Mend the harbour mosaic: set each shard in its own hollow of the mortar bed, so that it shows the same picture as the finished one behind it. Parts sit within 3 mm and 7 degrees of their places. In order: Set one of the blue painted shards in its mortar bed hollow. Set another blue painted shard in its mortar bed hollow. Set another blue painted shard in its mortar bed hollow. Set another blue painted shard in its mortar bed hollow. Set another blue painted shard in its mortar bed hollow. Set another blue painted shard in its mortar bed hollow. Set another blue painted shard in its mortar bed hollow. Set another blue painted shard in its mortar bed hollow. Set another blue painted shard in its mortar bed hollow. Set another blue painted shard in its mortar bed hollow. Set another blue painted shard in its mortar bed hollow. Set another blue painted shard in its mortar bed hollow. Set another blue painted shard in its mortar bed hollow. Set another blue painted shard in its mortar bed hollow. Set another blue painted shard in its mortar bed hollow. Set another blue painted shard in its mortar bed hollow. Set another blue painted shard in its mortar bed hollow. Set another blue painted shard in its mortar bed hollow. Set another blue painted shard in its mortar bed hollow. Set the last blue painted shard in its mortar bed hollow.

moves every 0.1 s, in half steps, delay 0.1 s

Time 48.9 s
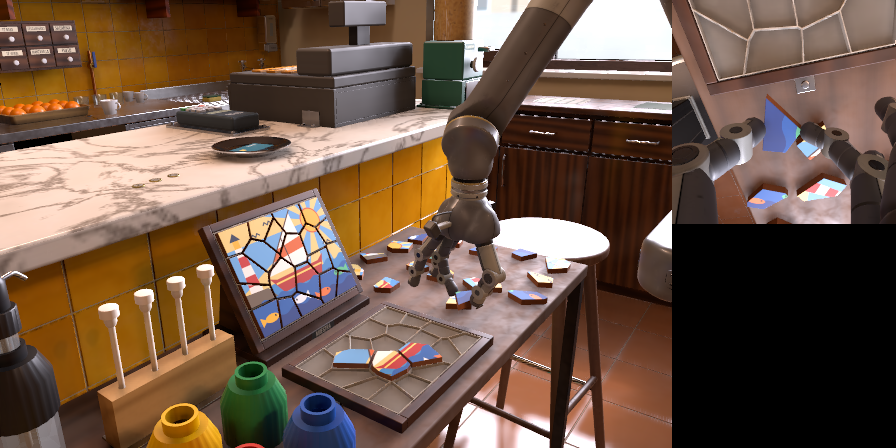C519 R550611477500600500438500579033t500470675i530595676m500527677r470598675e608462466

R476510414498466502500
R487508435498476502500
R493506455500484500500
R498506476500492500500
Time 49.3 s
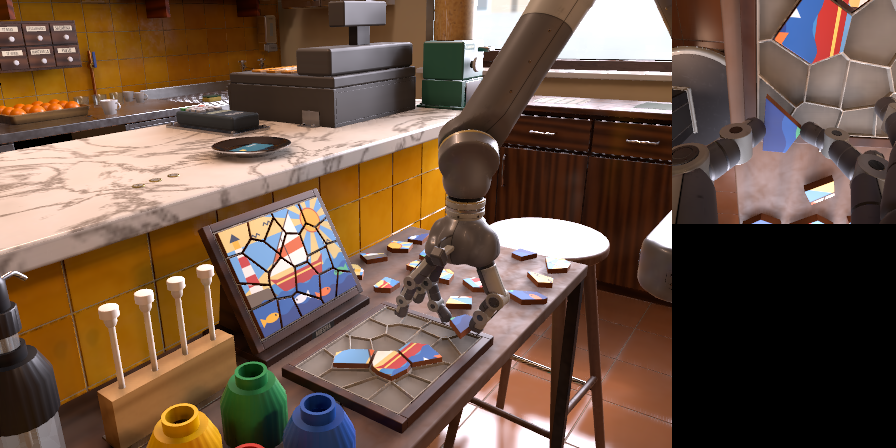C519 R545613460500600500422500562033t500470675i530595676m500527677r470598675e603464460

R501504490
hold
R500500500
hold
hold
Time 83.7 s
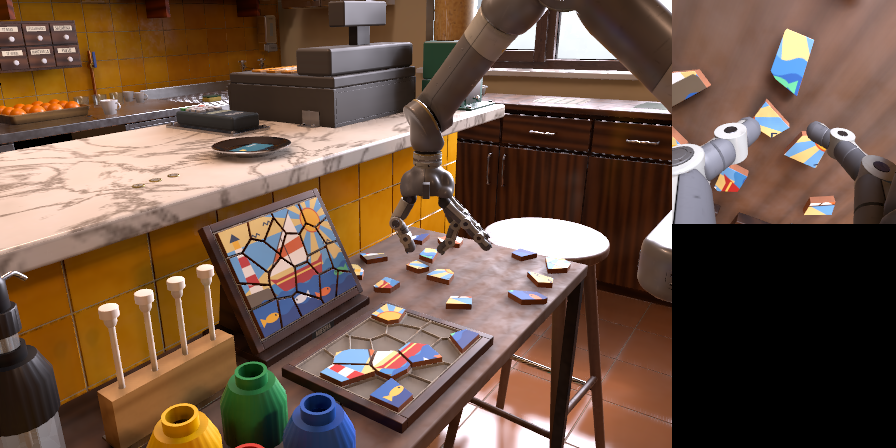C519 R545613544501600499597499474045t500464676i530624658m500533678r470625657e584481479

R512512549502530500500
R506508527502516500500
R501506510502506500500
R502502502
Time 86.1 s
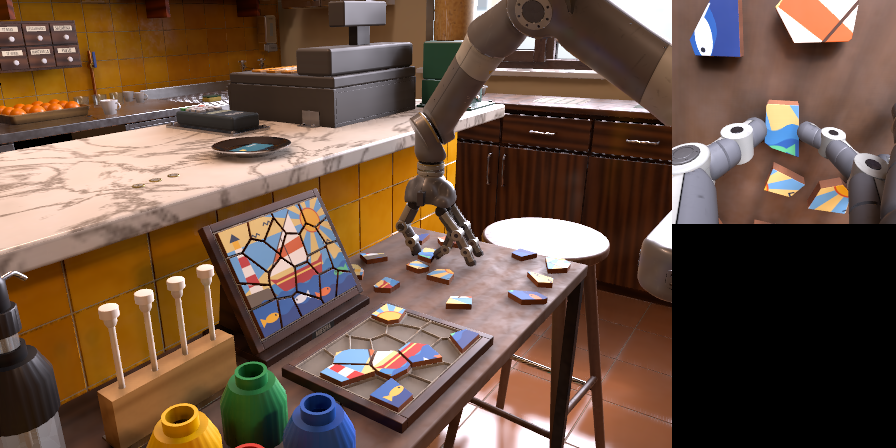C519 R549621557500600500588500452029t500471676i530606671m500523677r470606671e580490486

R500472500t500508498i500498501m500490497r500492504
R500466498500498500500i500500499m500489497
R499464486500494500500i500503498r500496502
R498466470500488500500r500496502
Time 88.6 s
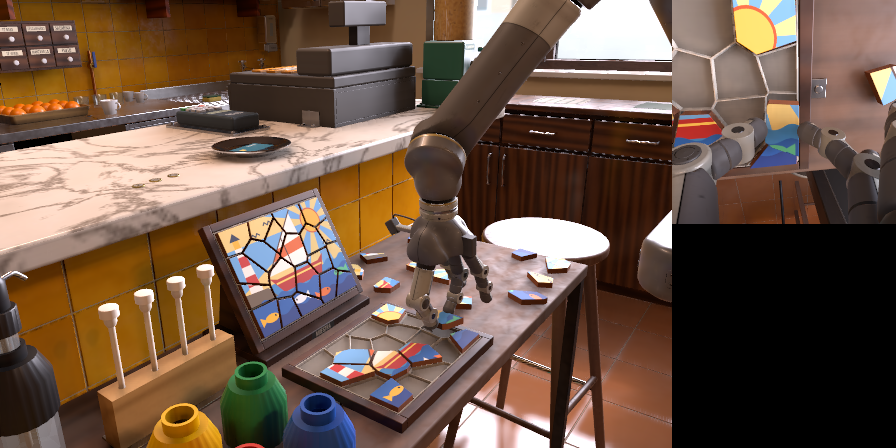C519 R538613466506600506571491570029t500471676i530606672m500524678r470595677e596469444

R500502500
R500506500500498500500
R500510502
R500512502
R500512500
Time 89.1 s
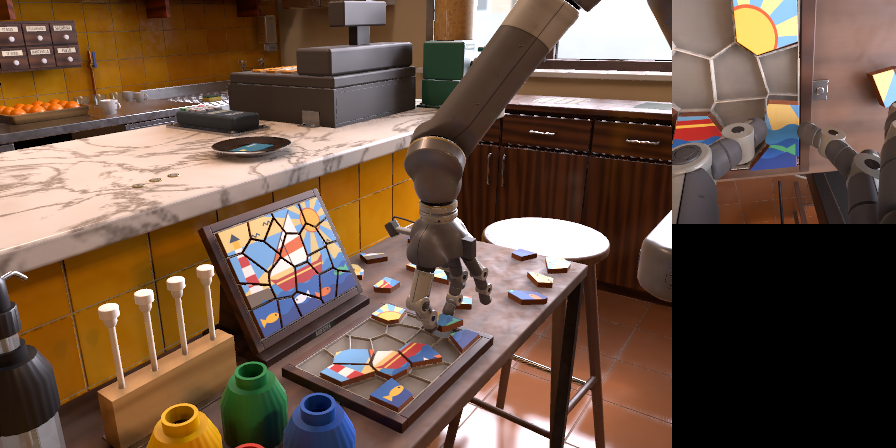C519 R538615467506600506570491570029t500471676i530606672m500524678r470595677e595470444

R500510500
R500508500
Rt500506499i500501499m500492498
R500502500t500502499i500501500m500497499
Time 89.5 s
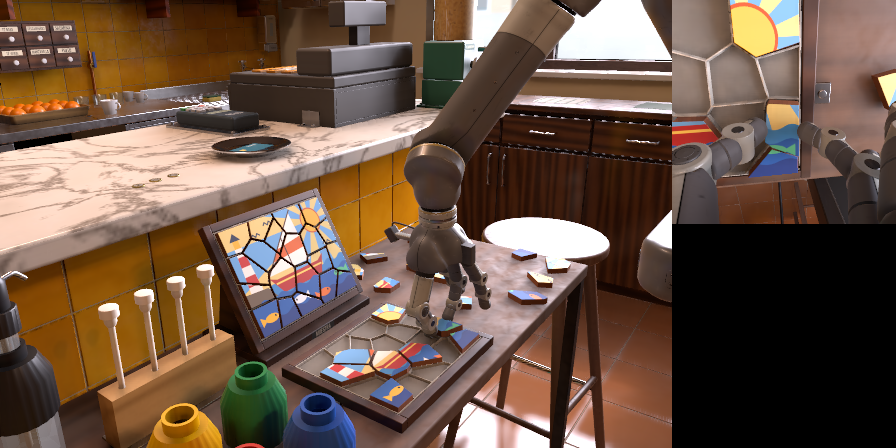C519 R538617467506600506570491570029t500471676i530606672m500524678r470595677e593471444

Rt500499500m500501500
Rt500498500i500501499m500502500
Rt500496500m500503500
Rt500496500i500499501m500503500
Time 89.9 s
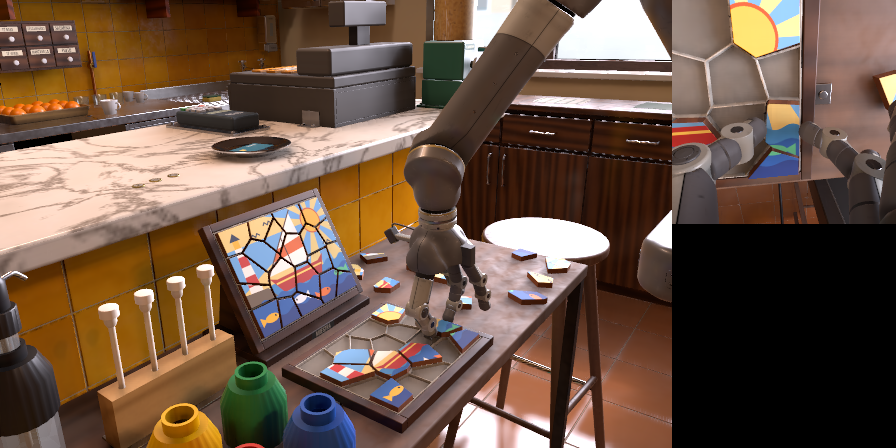C519 R538617467506600506570491570032t500470676i530606672m500526678r470595677e593471444

Rt500498500i500506496m500504500r500510495
Ri500506496
hold
Ri500504497
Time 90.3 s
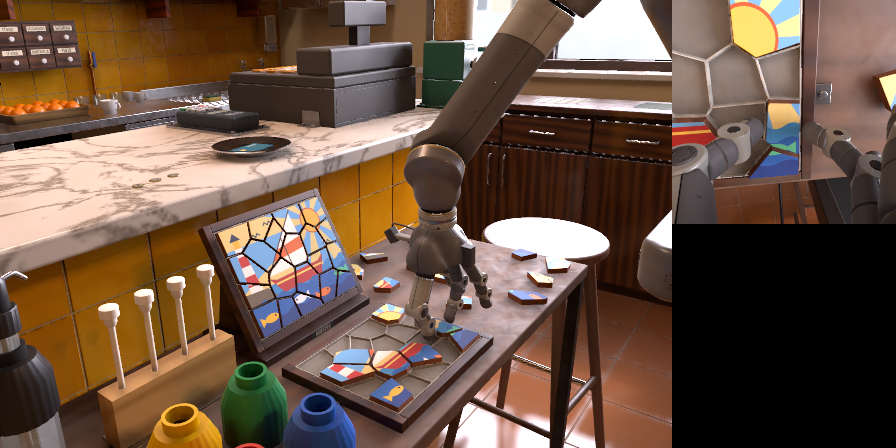C519 R538617467506600506570491570039t500467676i530608670m500529678r470603673e593471444

hold
hold
R500492500
R500484500
R502478502i500509493r500509494
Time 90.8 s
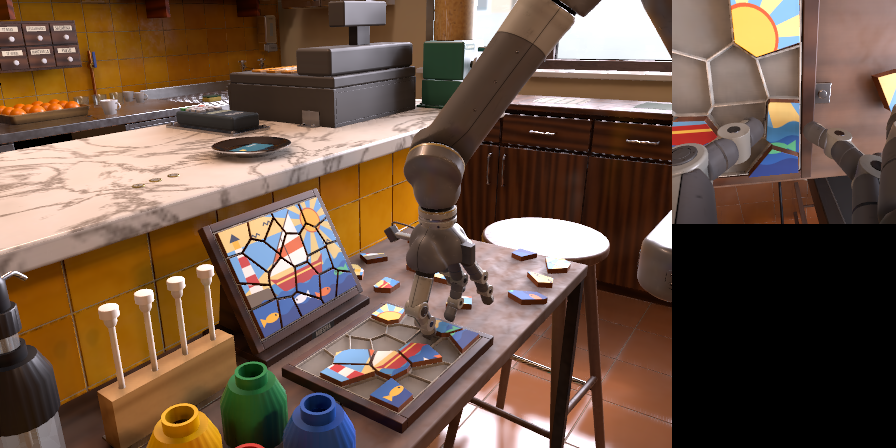C519 R538615466506600506571491570039t500467676i530608670m500530678r470604672e594470444

R500478506t500496500i500508494m500505500r500515490
R496480522500504502500t500489500i500508494m500512500r500516489
R491482541500506502500i500513489r500511491
R489488567500508502500i500512490r500506495
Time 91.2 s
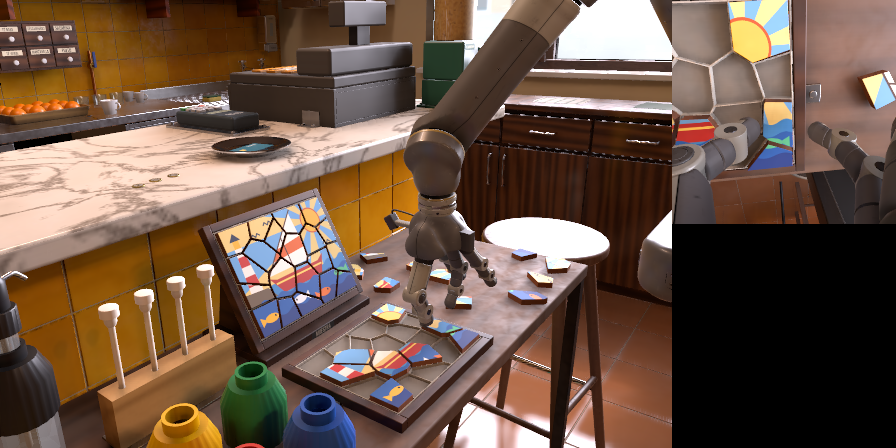C519 R538611470505600506572492569051t500462676i530613667m500537678r470619662e596469445

R487494589500512502500r500504496
R488498611498516502500
R488498629500518504500
R487500639500518506500i500505496
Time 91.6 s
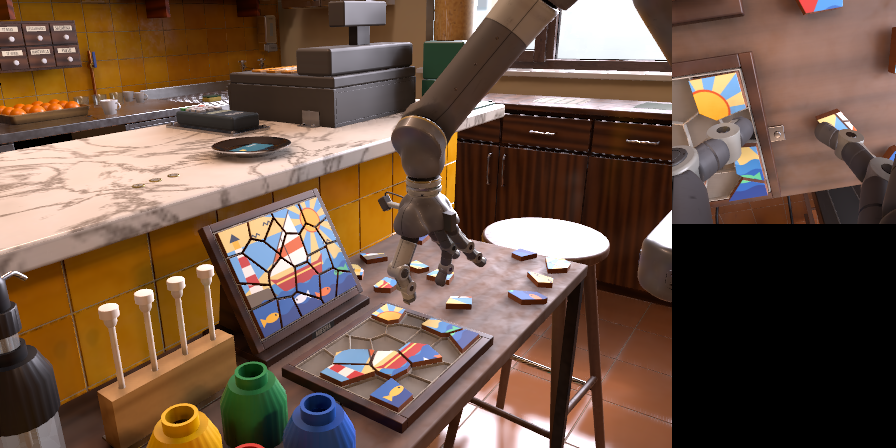C519 R535610491505600505578493562061t500457676i530620661m500542678r470621660e593470453

R489500640500518506500r500503497
R485502639500520504500r500503497
R482504637502520504500r500503497
R472510634502518506500r500503497
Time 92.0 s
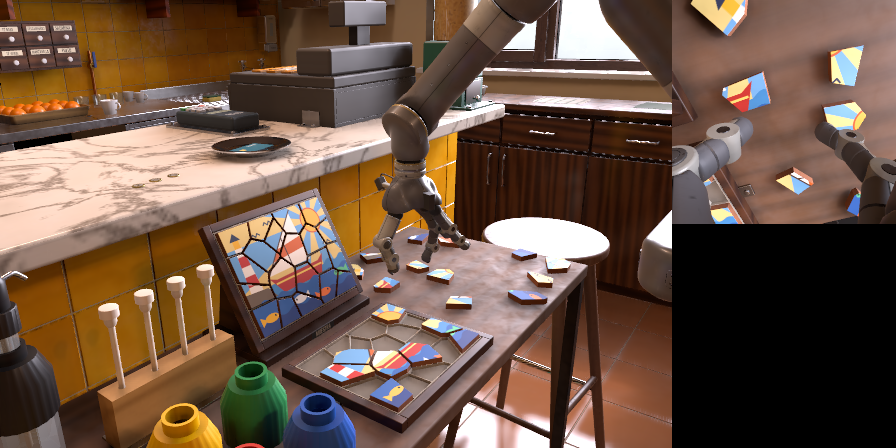C519 R532610522502600504587496549061t500457676i530625657m500542678r470619662e588476468

R464514628502518506500r500503497
R458518609502516504500r500503497
R451520585502512504500
R454512557502510504500
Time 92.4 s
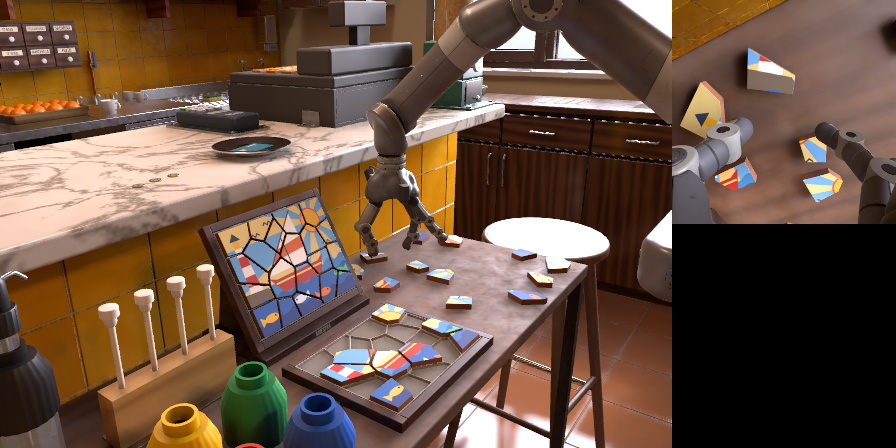C519 R523614550500600504593499537061t500457676i530625657m500542678r470616664e578491485

R463504535502508504500
R479500516
R490502505
Rr500506495
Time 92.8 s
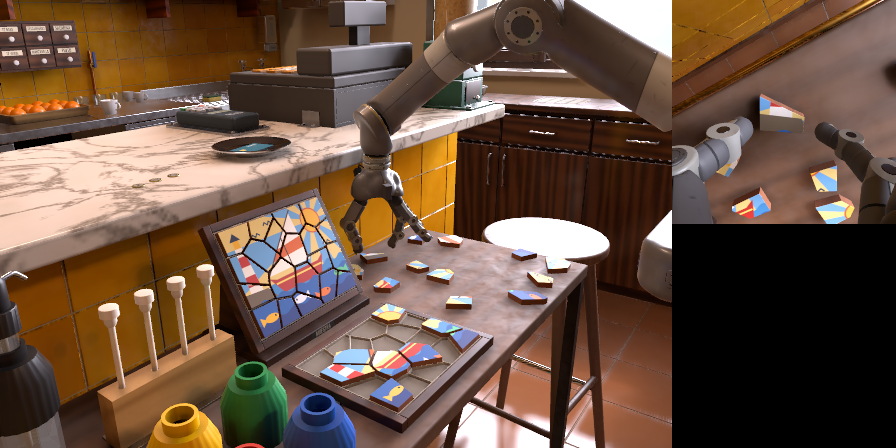C519 R518615555499600504594500534061t500457676i530625657m500542678r470616665e576496488

hold
R500500498
Rr500505496
Rr500505496
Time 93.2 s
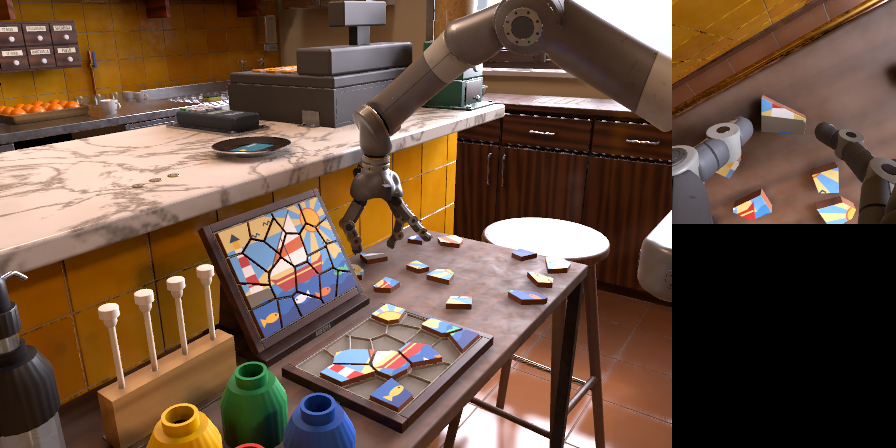C519 R517615555498600505594500534061t500457676i530625657m500542678r470619662e575496488

R500504500r500505496
R500510500r500504496
R500516498
R500518498r500503497
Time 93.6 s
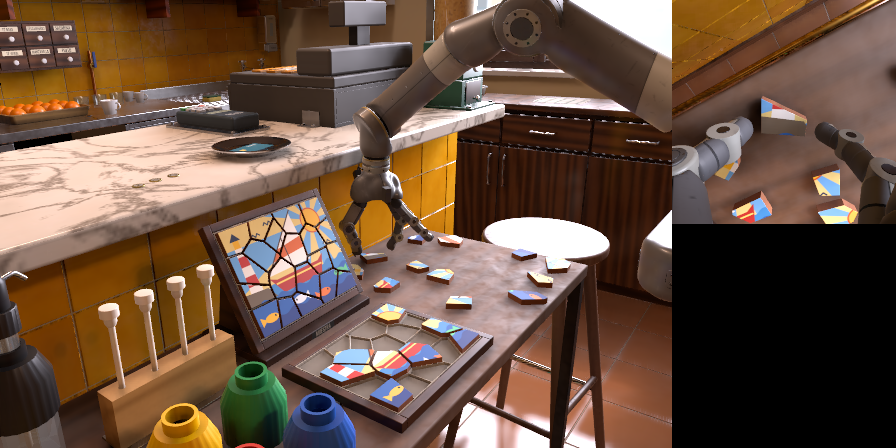C519 R517617555498600505594500534061t500457676i530625657m500542678r470622659e575497488

R500518500
R500516500t500504500m500496500r500503497
R500512500t500502500i500499501
R500508500t500506499i500495504m500492499r500499501
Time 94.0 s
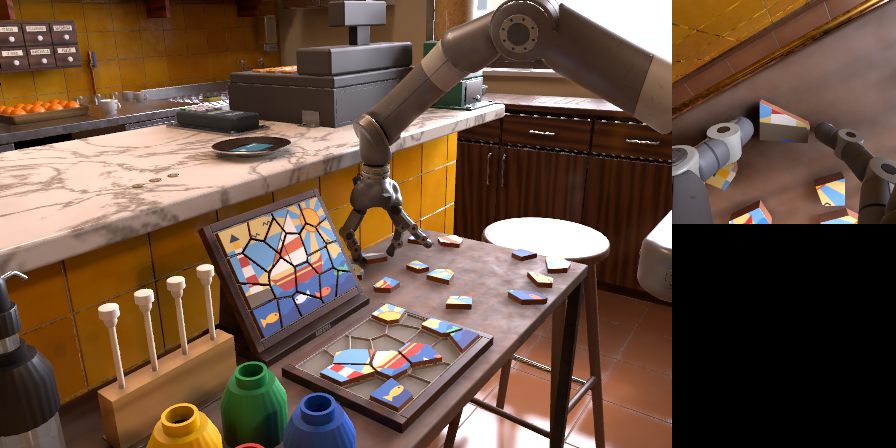C519 R517621555498600505594500534059t500458676i530625657m500540678r470621660e574499489

R500504500t500501500i500499500m500499500r500504496
Rt500504499i500498501m500495499r500503498
Rt500506500i500493506m500491499r500498502
Ri500492506r500493506
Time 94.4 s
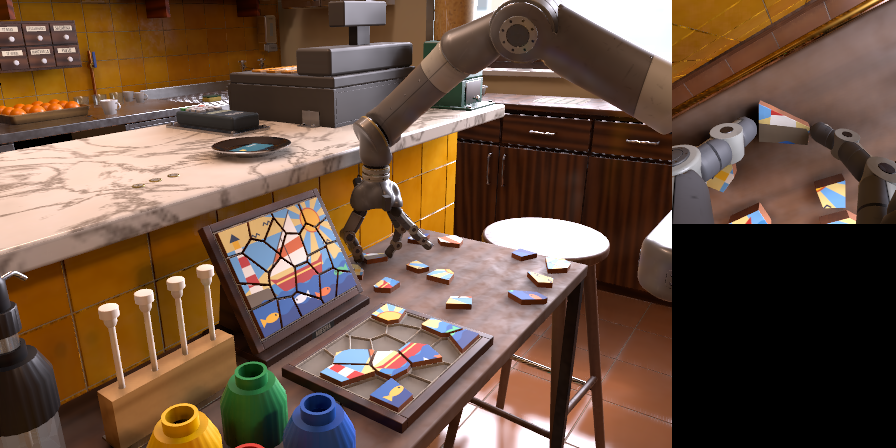C519 R517621555498600505594500534049t500462675i530621660m500535677r470621660e574499489

Rt500506499i500492506m500493499
Rt500506499i500492506m500493499r500492506
Rt500507499i500492505r500493505
Rt500506499i500492505
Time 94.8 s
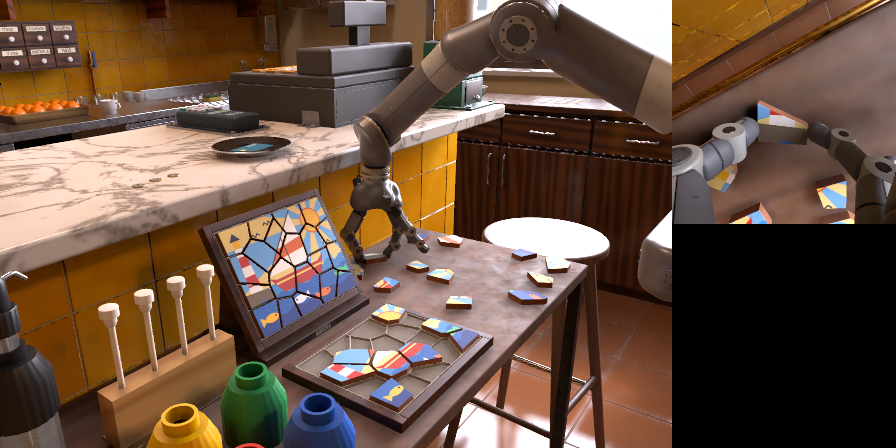C519 R517621555498600505594500534047t500463675i530612667m500533677r470611668e574499489

R500500500i500492505m500492499
R502490500i500492505r500501499
R502478500i500492504r500501499
R502468500
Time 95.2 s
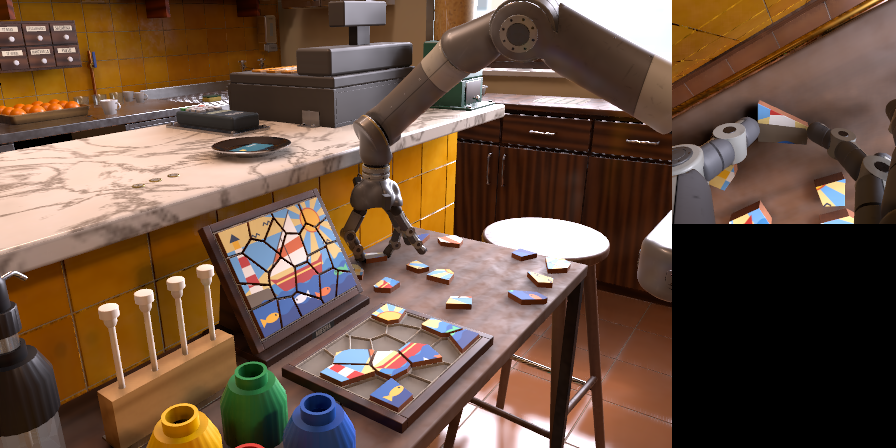C519 R517619555498600505594500534047t500463675i530600674m500533678r470605672e575498489

R504470498i500495502
R519484491500498498500
R533494482500496498500
R541490457500494500500e528454478
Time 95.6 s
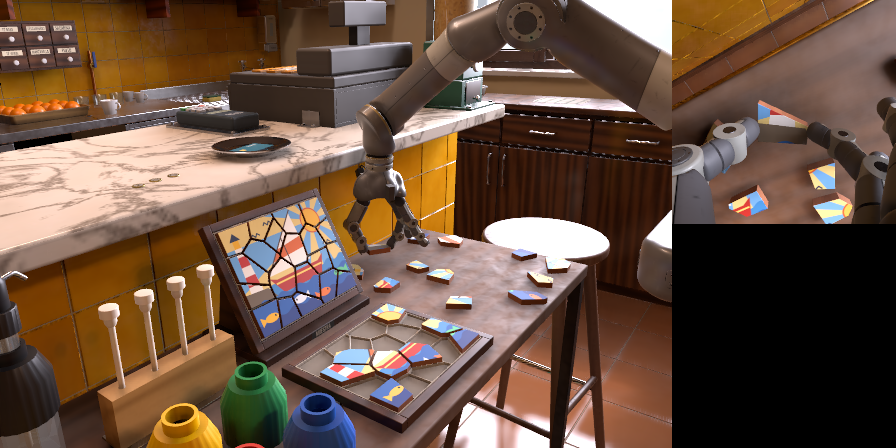C519 R520615553499600505594500535047t500463675i530596675m500533678r470603674e576495487

R541480431500490498500e533440460
R530476400502488498500e531440440
R513480377502486498500
R502488366500484496500
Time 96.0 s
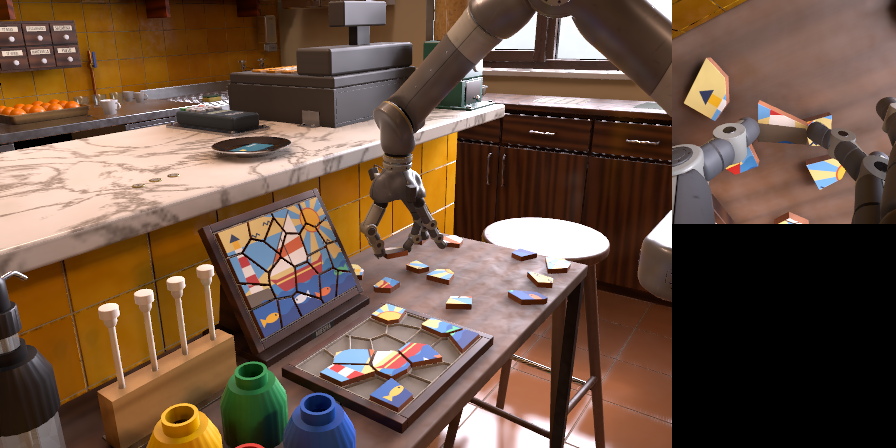C519 R527611532498600506590499543047t500463675i530596676m500533678r470603674e584480474

R492494365500484496500
R484500364500484496500
R478500364500486496500
R476500366500486496500
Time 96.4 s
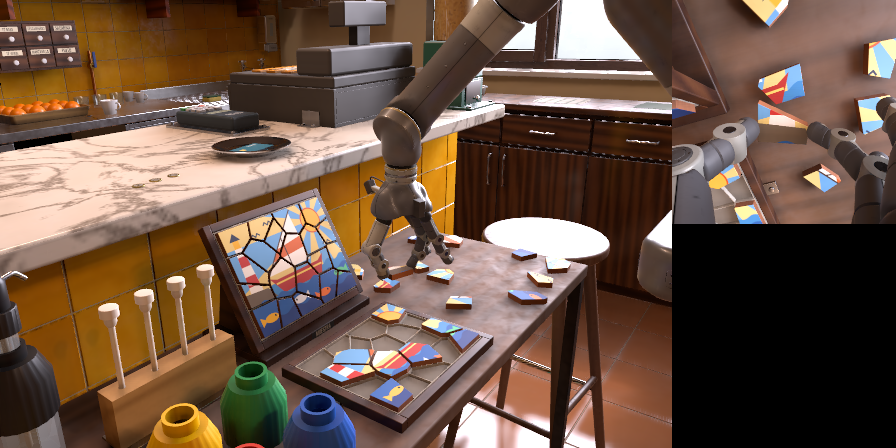C519 R524610503500600507584497554047t500463675i530596676m500533678r470603674e587475459

R472500366500484496500
R470500367500484496500
R468500369502484498500
R466502369502484498500
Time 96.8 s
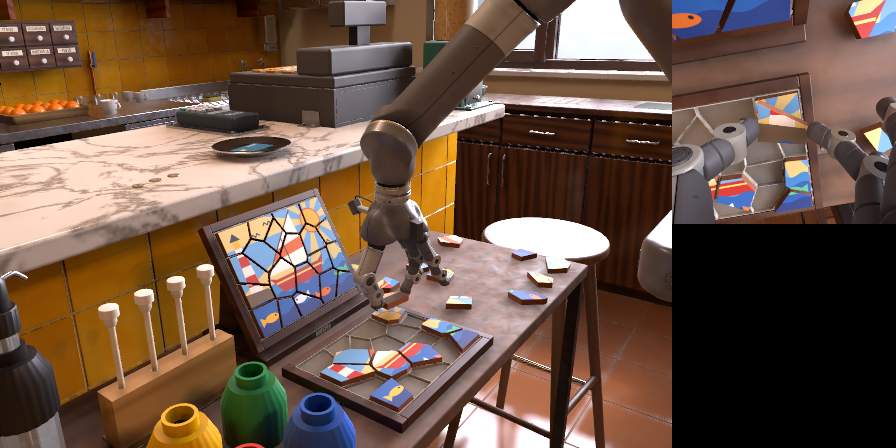C519 R517610473501600508577494563047t500463675i530596676m500533678r470603674e587476444

R468502369500484498500
R466504371500486498500
R465506377500486500500
R470508389500486500500
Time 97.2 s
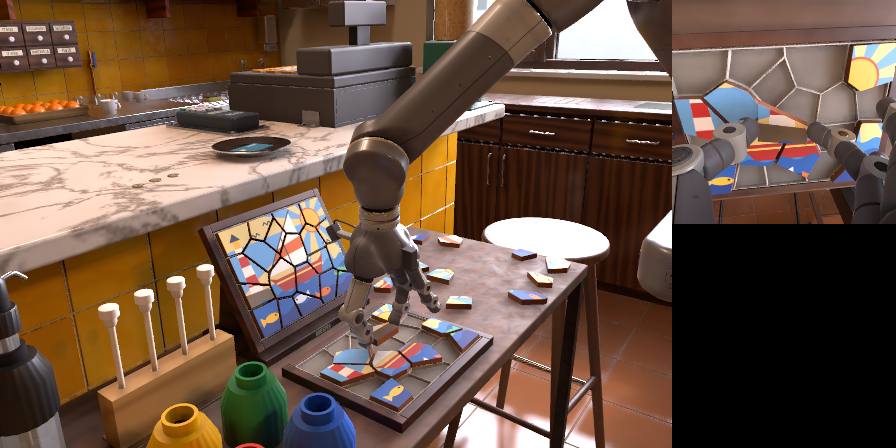C519 R511611448502600509570492571047t500463675i530596676m500533678r470603674e586479434

R477506408500488500500
R483506433500492500500
R489506455500496500500
R494504473
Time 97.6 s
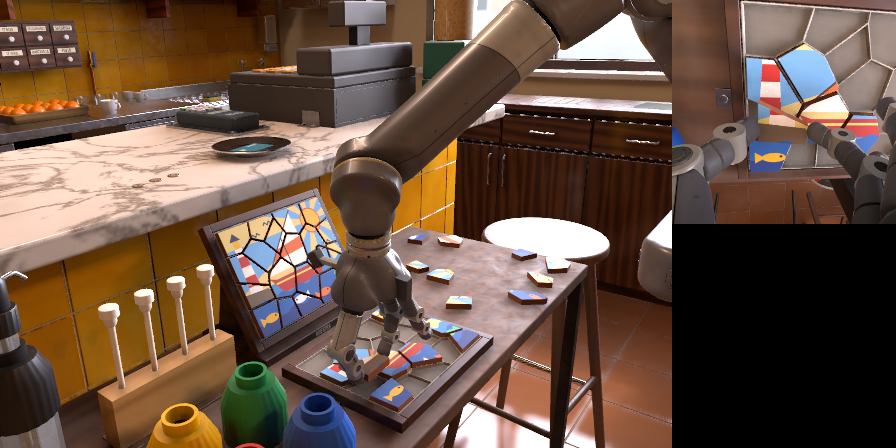C519 R506612430502599510565491576047t500463675i530596676m500533678r470603674e584484425

R497502490498498500500
hold
hold
hold
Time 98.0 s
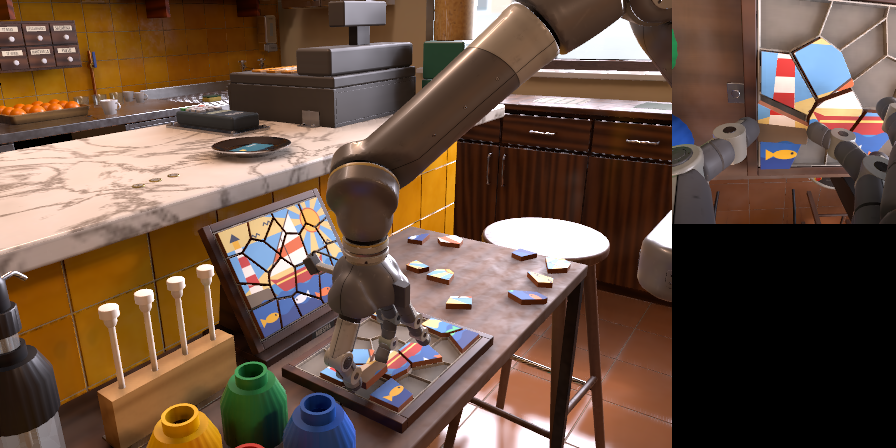C519 R505613427502600510564491577047t500463675i530596676m500533678r470603674e584486424

R502502502
R502504502
R502506500
R500508500
R500508500
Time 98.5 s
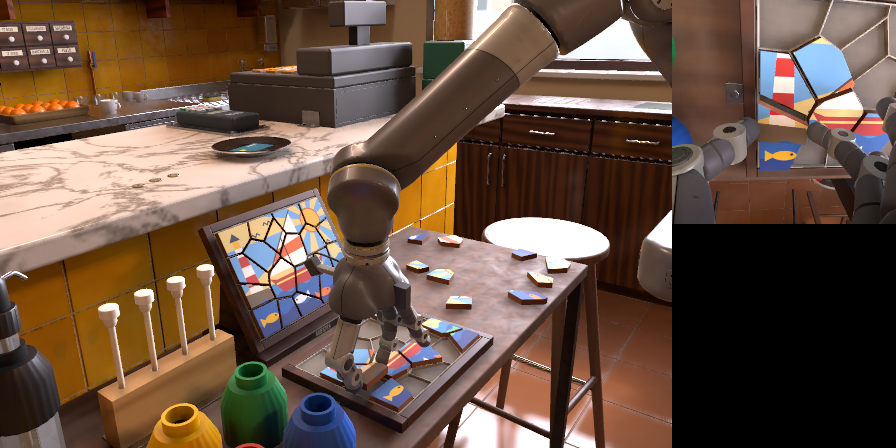C519 R505614428502600510564492577047t500463675i530596676m500533678r470603674e584486424

R500506500
R502504500
Rt500504500m500494499r500504498
R500500502t500501500m500498500r500502499
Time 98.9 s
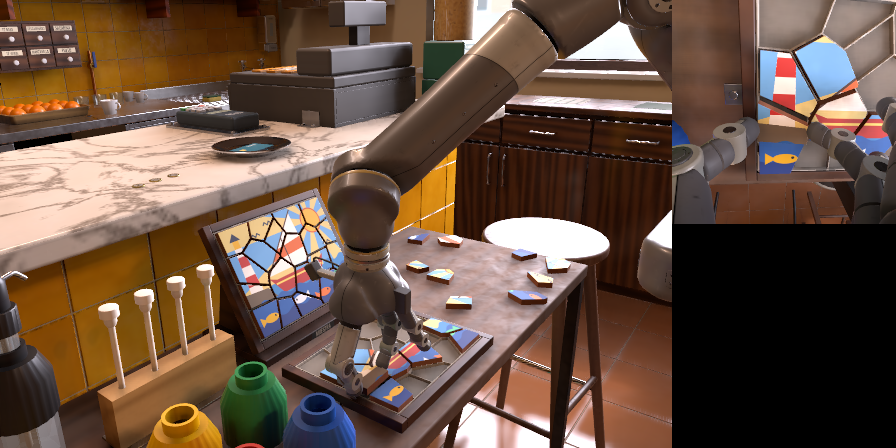C519 R505615427502600510564492577047t500463675i530596676m500533678r470603674e583487424

Rt500499500m500501500r500499500
R500500500t500498500m500502500r500498501
R500500500t500497500m500503500
Rt500497500i500507497m500504500r500506497
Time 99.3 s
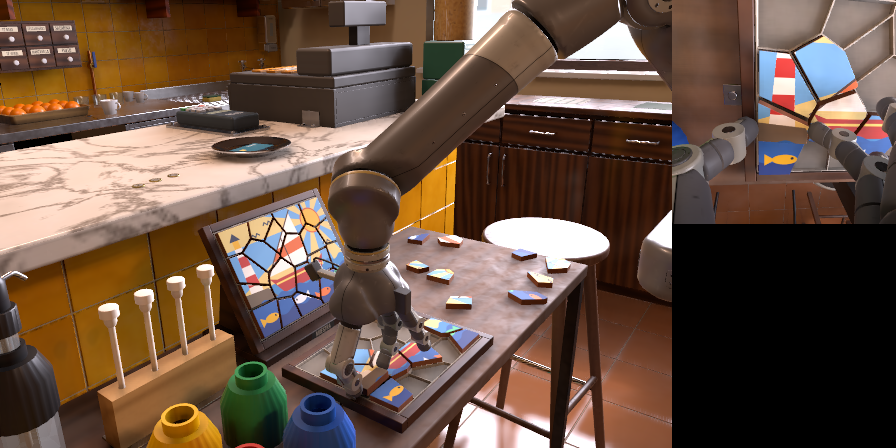C519 R505615428502600510564492577049t500462676i530596676m500535678r470602674e583487424

Ri500516491m500504500r500513491
Rt500498500i500517490r500516489
Ri500516489r500511492
Ri500513490
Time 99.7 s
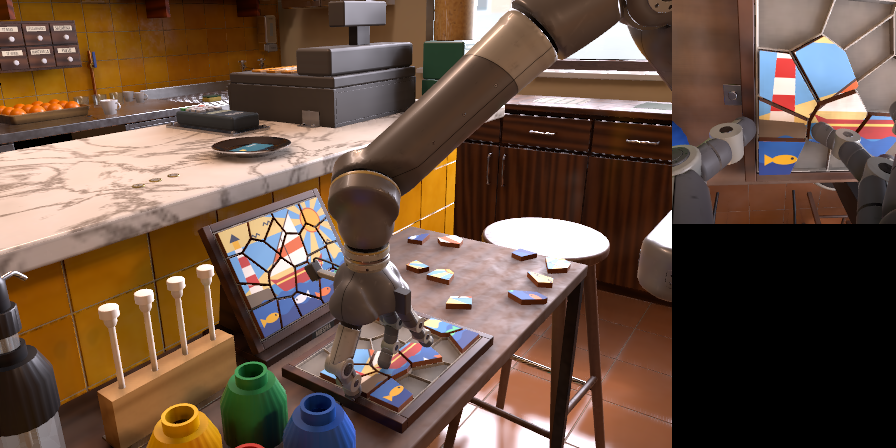C519 R505616428502600510564492577056t500459676i530609669m500539678r470611668e583487424

Ri500510492r500505496
Ri500507495r500506494
hold
Ri500502499r500505496
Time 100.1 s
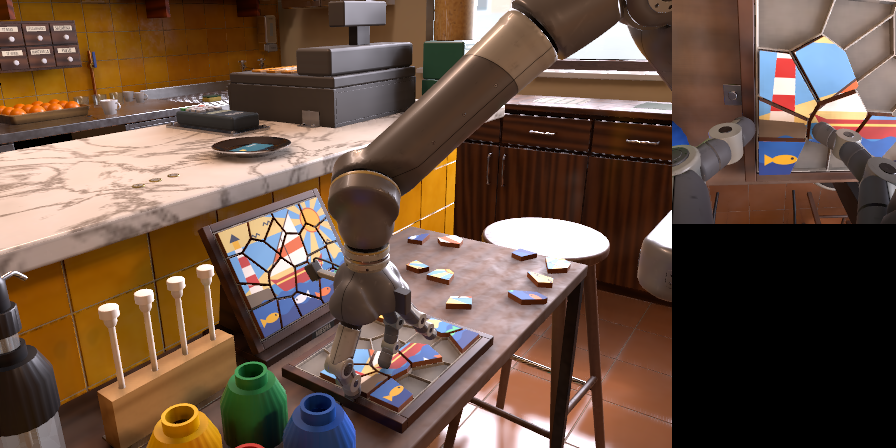C519 R505616428502600510564492577057t500459676i530623658m500539678r470621661e583487424

R500494500r500503497
R500488500
R502484502i500501499r500505496
R504482506t500504500m500496500r500505495
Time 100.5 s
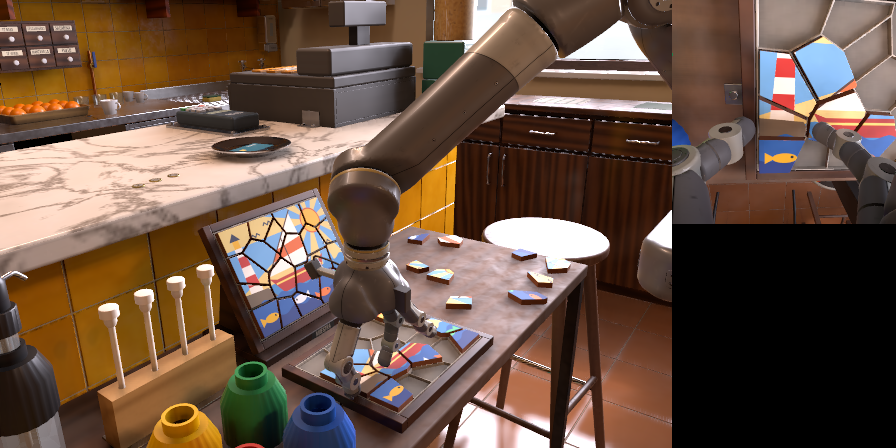C519 R505614428501600510564492577057t500459676i530623658m500539678r470619662e584486424

R507484519t500505500m500495500
R511486537500502500500m500495500
R518490559500504500500t500501500m500499500
R522494580498504500500t500503499i500500499m500495499r500504496
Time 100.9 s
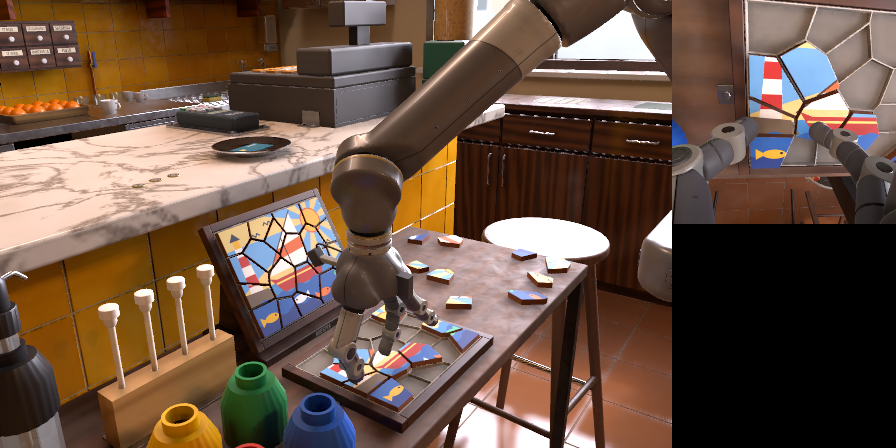C519 R507611434501600510565492576048t500463676i530623658m500535678r470619662e586482428

R530498601498504500500t500503500i500501498m500498500r500505495
R535498619498506500500i500501499m500496500r500505496
R539498625496506502500i500504496m500500501r500506495
R538500627496506502500t500502500i500504496m500496500r500505496
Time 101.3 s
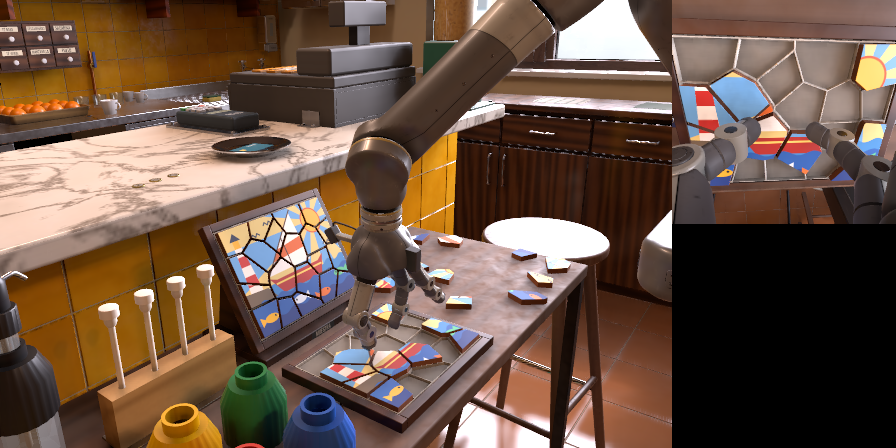C519 R513610453501600508567493574043t500465676i530620661m500532678r470619662e587478436

R538500629498506500500t500501500i500505496m500501500r500503497
R538500629498506500500i500503497m500501500e505488573
R538500629496506500500
R538500629496506500500i500505496r500501499
